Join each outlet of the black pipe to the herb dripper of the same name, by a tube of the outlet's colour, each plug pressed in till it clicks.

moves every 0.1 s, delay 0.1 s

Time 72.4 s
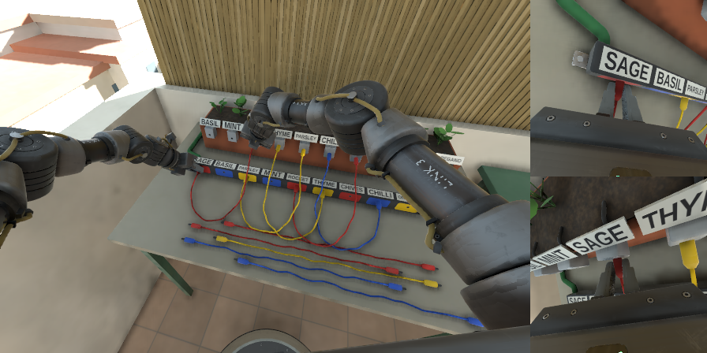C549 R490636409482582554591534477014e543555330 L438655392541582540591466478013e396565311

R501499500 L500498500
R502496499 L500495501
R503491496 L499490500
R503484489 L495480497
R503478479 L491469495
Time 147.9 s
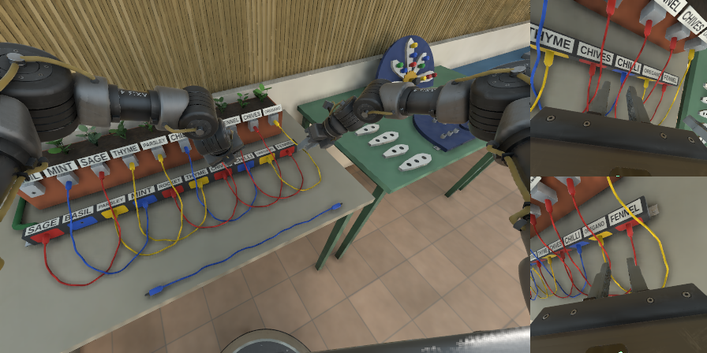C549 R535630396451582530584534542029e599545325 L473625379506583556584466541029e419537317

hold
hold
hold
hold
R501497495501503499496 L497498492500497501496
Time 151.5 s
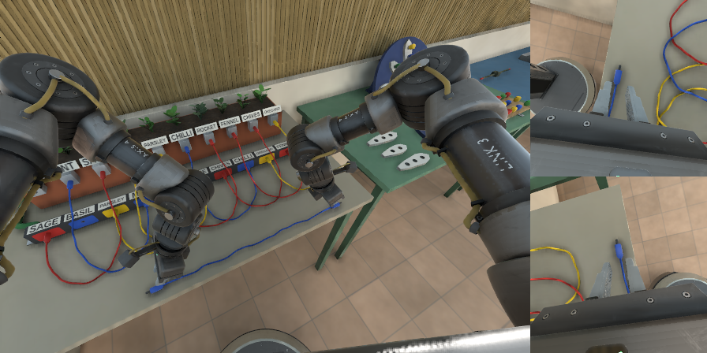C549 R555645352543588522545500411025e568543333 L434645292457588479455500589025e423541319

R506505503 L495506497
R513512506 L490513494
R518520508 L485521493
R517525508 L485525493
R511526506 L490525495
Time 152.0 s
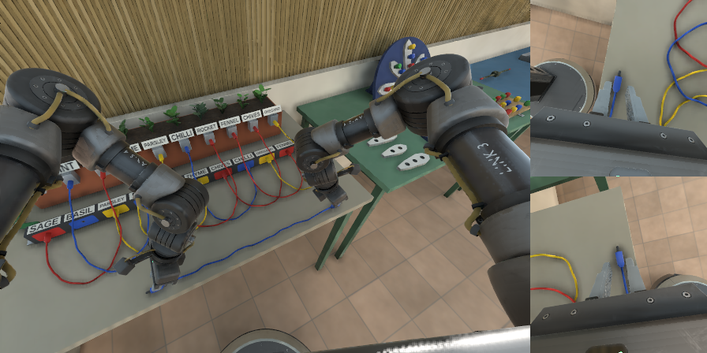C549 R561651355543588522545500410025e571546333 L429652289457588479455500589025e421546319

R506523503 L496522497
R503518501 L499518499
R501512500 L500511500
L500505500
hold
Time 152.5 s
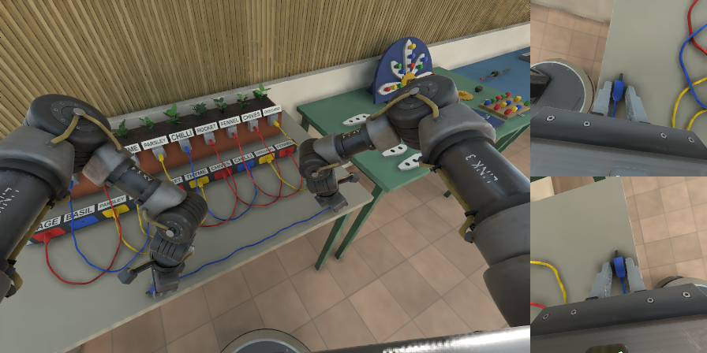C549 R563660356543588522545500411025e572554333 L427660289457588479455500589025e419556319

hold
R500500500500500500475 L500500500500500500475
R500500500
hold
hold
hold
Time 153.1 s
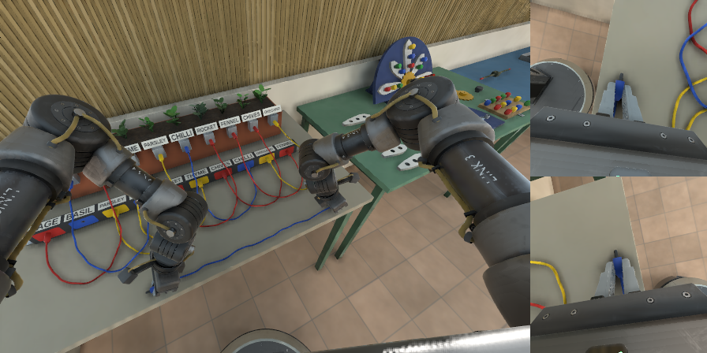C549 R563660356543588522545500411013e572555333 L427661289457588479455500589014e419556319

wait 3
R499494499 L501494500
R498486499 L501486500
R497473498 L503474501e501474501
R496464497 L504465501
R495455497 L505456502
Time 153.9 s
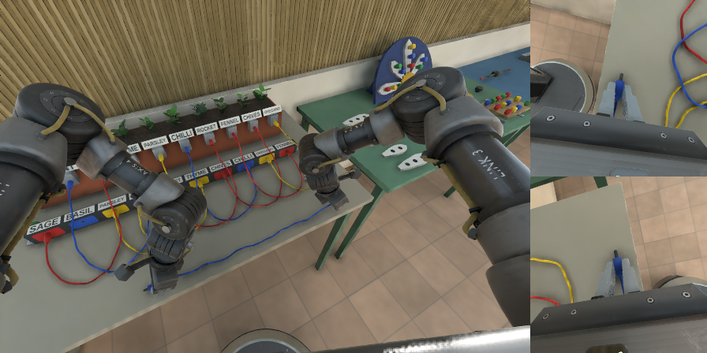C549 R562654355543588522545500411013e573551333 L428654289457588479455500589013e419552319

R495452495e497457496 L505453500
R495450492e494449493 L506451497
R496452486e495452491 L506453491
R498462477e494457489 L506461482
R500473472e494466490 L505472475
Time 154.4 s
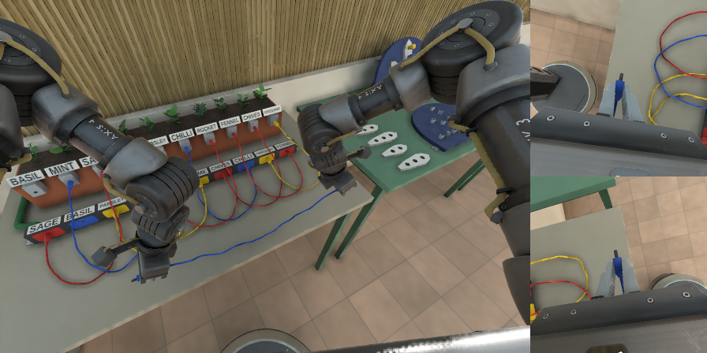C549 R560630351543588522545501411013e573530330 L431631287457588479455499590013e420530317

R501485475 L504485476e510485498
R501494482 L504495481499501500500e539466493
R501500489 L502499489499500500500e553455487
Le538466488
hold
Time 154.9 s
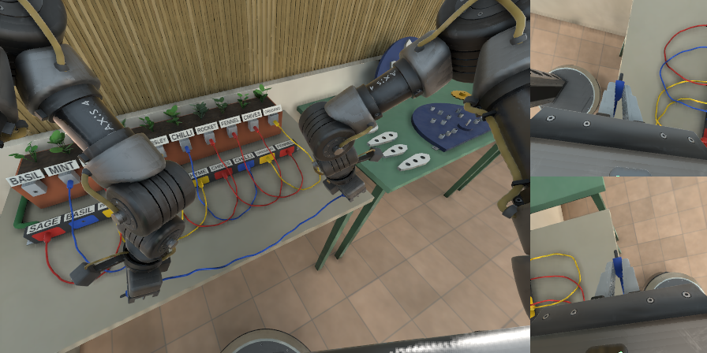C549 R560624342543588522545500411013e572520327 L433625278456588479456500590013e434514313

hold
L497501501
hold
hold
L502500499
